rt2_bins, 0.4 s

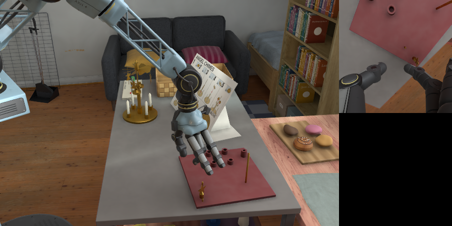R 547 -558 131, 0 -7 -100, 2 -100 7, 38, tips 0 -32 176, 30 119 162, 0 30 178, -30 125 157. Camera -63 -1254 798, 53 70 -48, 79 -61 -2

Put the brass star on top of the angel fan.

0 113 74 107 129 129 126 190 128 128 128 128 128 128 128 128 128 128 128 128
